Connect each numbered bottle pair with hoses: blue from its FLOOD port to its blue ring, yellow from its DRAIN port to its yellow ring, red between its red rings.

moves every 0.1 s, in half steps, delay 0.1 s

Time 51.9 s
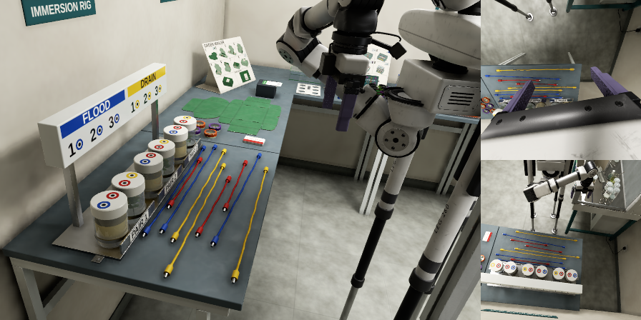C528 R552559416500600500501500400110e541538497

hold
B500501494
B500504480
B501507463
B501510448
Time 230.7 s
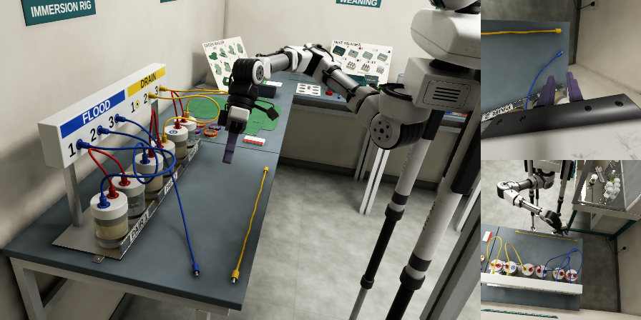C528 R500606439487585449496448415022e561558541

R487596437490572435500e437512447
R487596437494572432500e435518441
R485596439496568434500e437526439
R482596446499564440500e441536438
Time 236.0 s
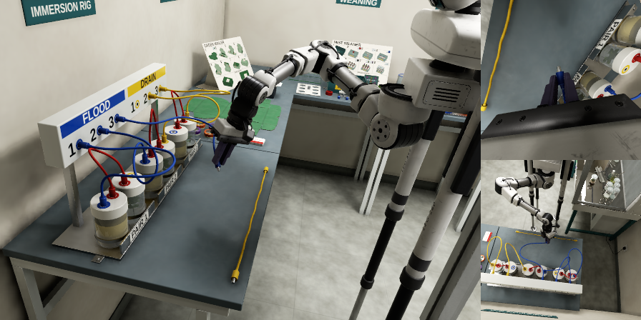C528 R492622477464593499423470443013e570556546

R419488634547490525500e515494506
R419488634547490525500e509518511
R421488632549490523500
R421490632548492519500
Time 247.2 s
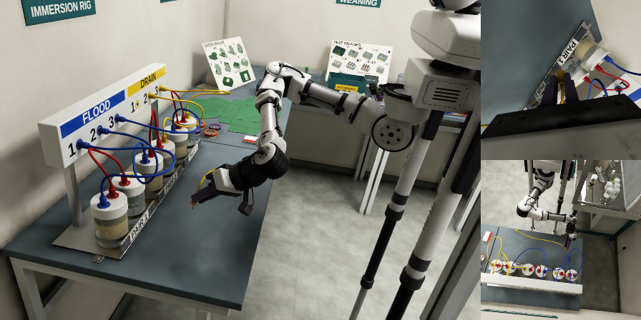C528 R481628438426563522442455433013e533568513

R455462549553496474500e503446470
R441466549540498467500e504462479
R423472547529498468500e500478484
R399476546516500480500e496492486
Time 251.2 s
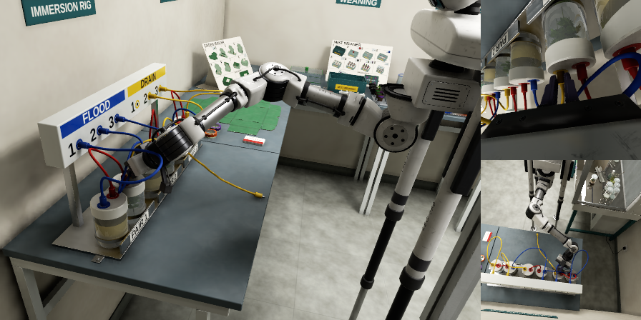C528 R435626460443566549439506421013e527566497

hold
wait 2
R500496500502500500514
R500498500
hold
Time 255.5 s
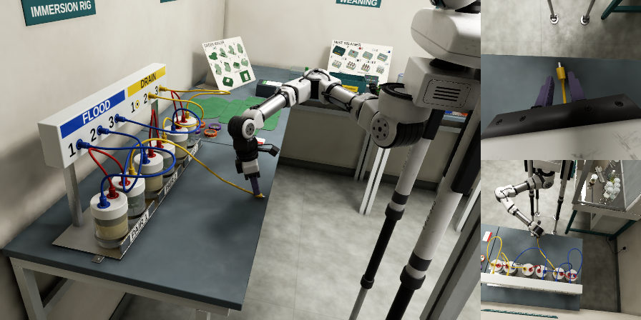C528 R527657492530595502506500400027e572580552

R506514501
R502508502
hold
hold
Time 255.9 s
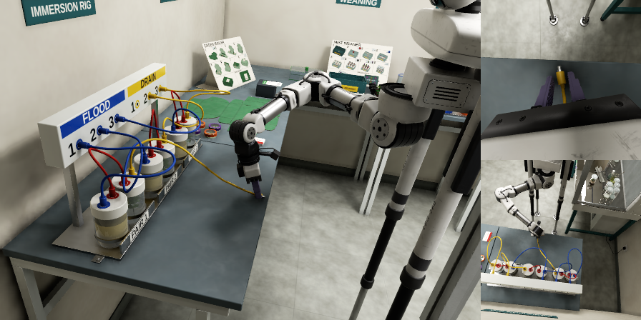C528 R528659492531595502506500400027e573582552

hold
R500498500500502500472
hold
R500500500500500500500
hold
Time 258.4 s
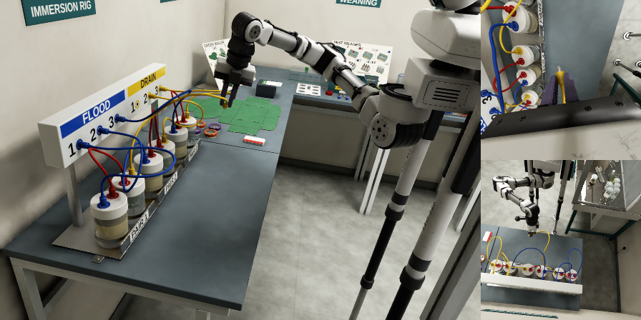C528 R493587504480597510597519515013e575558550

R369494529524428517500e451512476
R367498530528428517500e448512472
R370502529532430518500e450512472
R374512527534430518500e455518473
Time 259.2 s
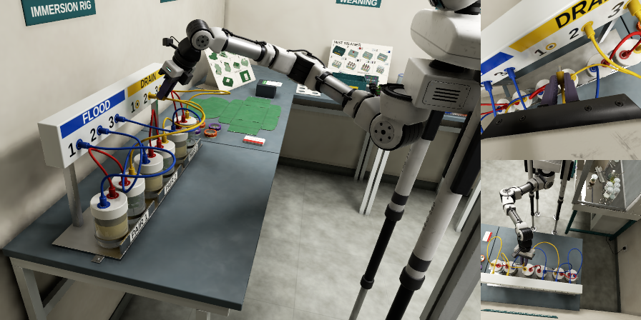C528 R442591515449585513536508593013e555564539

R455542509513478507500
R473530507506490503500
R486516504504496502500
hold
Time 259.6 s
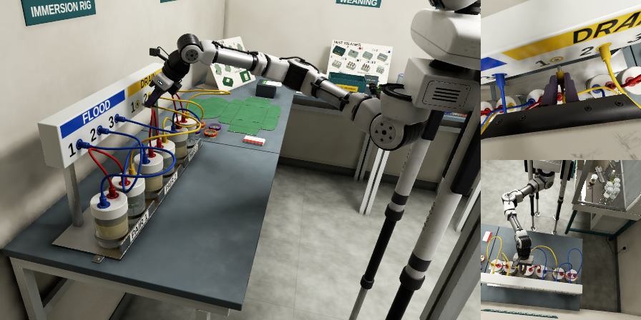C528 R434599517444582512523501597013e551570536

R500502498500500500500
hold
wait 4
R498498502500496500500
R496498502500492498500
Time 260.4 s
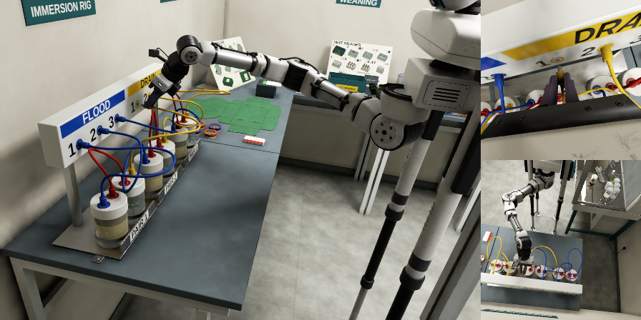C528 R433599517444582512522500598013e551570536

R494498503500492500500
R492498503
R490500503500498502500
R486500502
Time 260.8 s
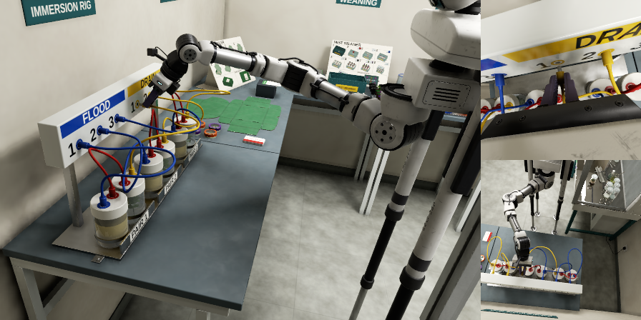C528 R432598517444582510518500598013e550570536

R484500504
R482500504
R480500504500500502500
R475502507501500506500
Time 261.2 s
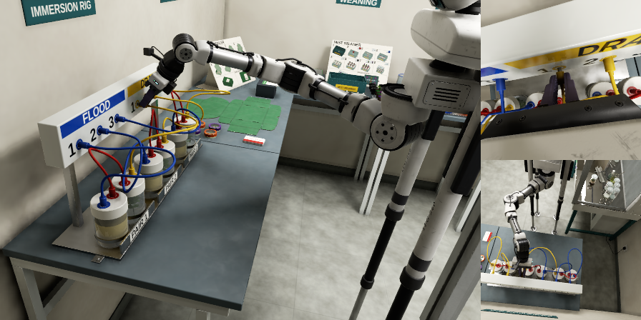C528 R429598518444582509517500599013e548571534

R471502507501500510500
R469502508503502512500
R465502508503502512500
R465502508504500514500
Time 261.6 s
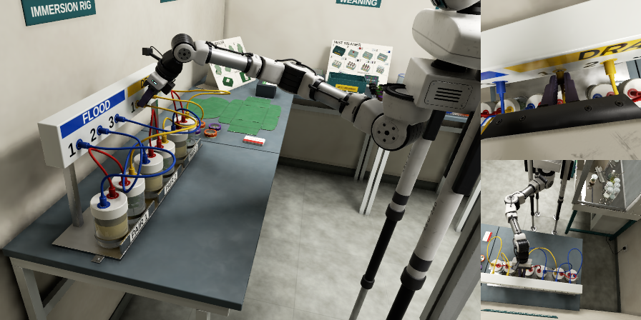C528 R428598518443581510517500599013e547571532

R469502508
R471502507501500510500
R479502507501500506500
R488502503500500504500
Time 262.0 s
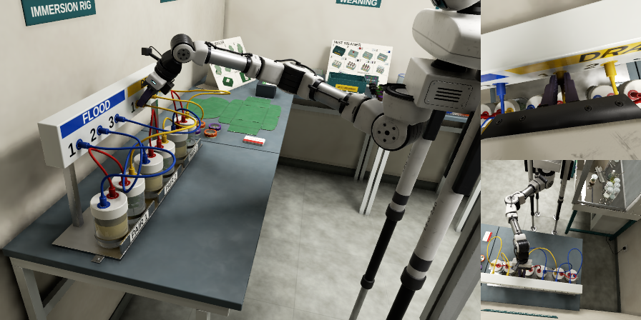C528 R427598518443581510517500598013e546572532

R496502502500500502500e502494504
R502500502500500500500e504490504
R502500500
R502500500
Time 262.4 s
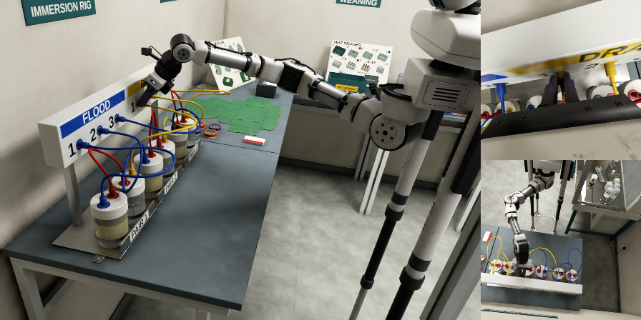C528 R427598518443581510517500598013e547570533

hold
hold
R502500500500500498512
hold
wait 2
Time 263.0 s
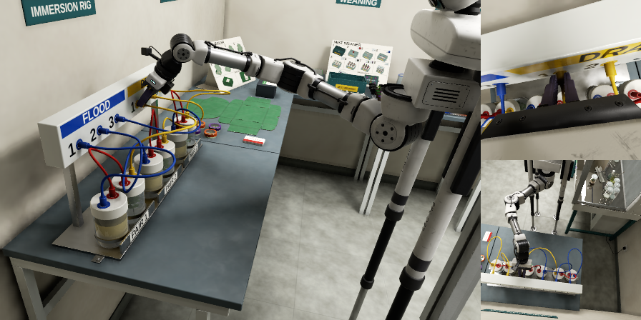C528 R427598518443581510517500598013e547570533

hold
R500500500
hold
hold
R502496500
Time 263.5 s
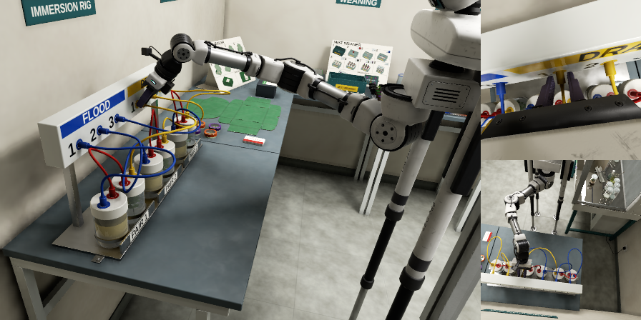C528 R428598518443582510517500598025e547570533

R508488499
R520476498
R538466494
R557456489
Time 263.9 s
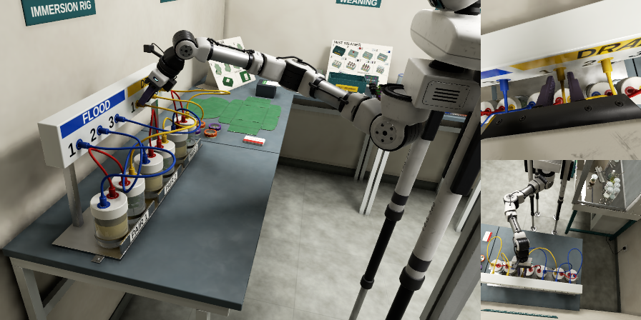C528 R430595518443582510517500598025e548569534

R579448483
R598448479e566470547
R614452475e578468549
R624460474e582472547
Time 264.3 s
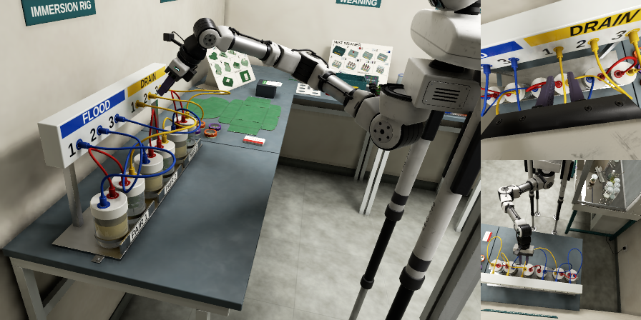C528 R448585514443581510518500598025e559564542

R626468473e583480543
R618476474e577486535
R602486476e566492529
R578490481e551496520
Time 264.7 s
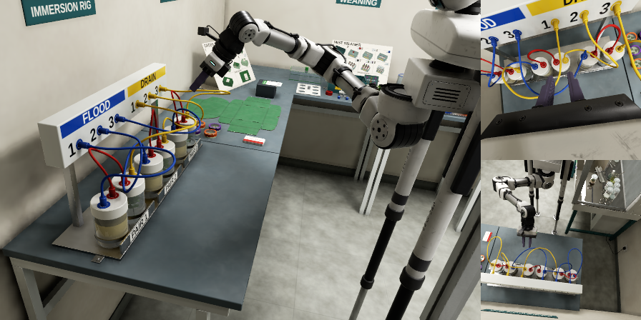C528 R473579508443581510518500598025e576560551

R555494488e536498514
R531498492e521500508
hold
hold
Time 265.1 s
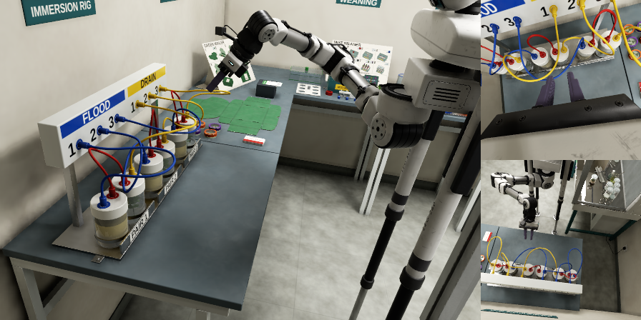C528 R484578506443582510517500598025e584559554

R500500500
hold
R506500501500500500540
R515500504500500502540
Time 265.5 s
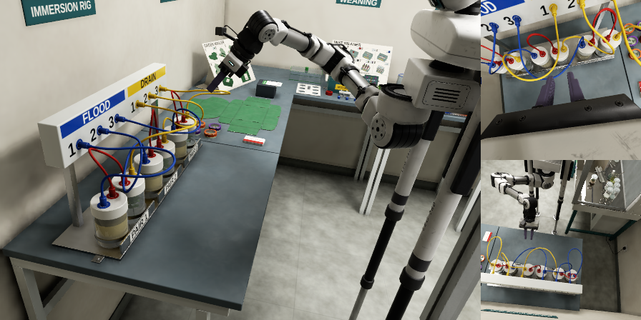C528 R484578506444582510517500598025e584559554

R533500510500500500540
R552498518500500500540
R571498522500498500540e567512520
R583500525498500500540e581516521
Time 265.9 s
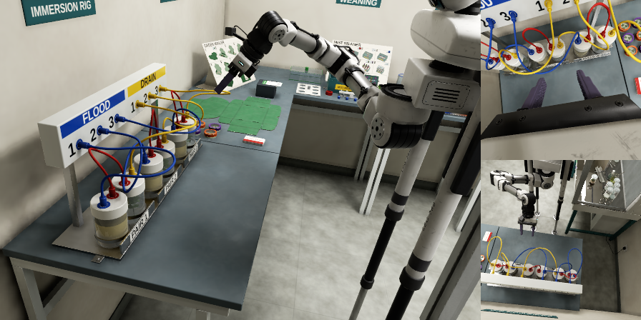C528 R492578509443582510517500598065e590560556

R585500524500500500540e578520517
R577500523500500500531e574522514
R561500519
R544500513
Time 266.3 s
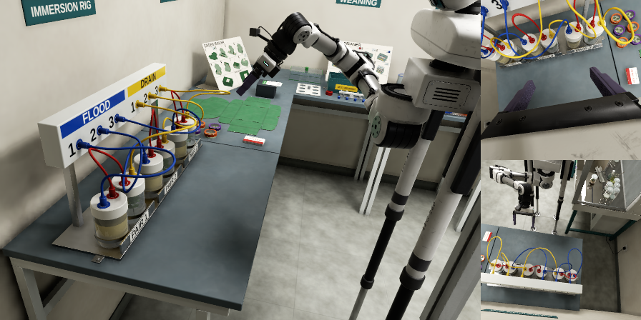C528 R509578514442581510517500599109e607564560

R525502507
hold
hold
R500500500
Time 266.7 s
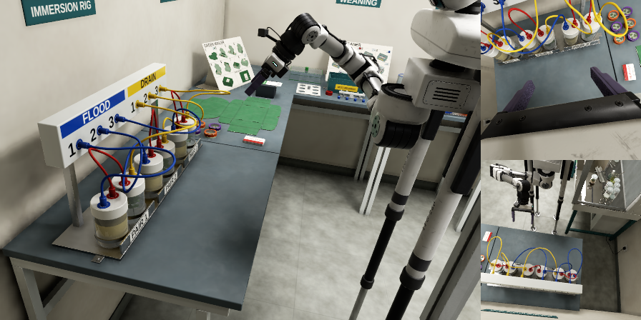C528 R513578515443581510517500599109e613567560

hold
hold
hold
hold
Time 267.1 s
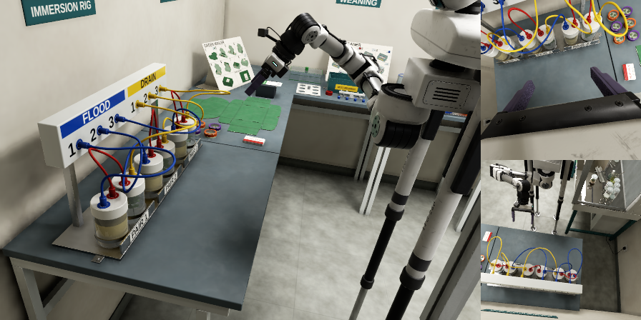C528 R513578515443581510517500599109e612567560

hold
hold
hold
hold
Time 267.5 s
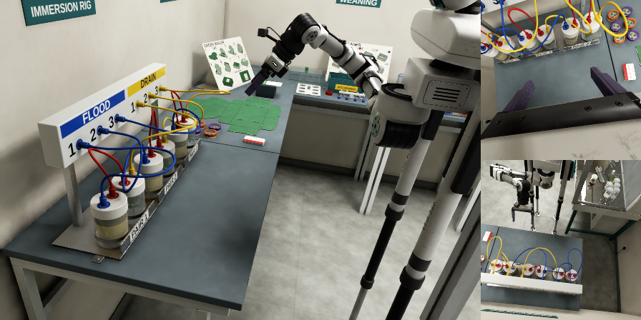C528 R513578515443581510517500599109e612567560

done
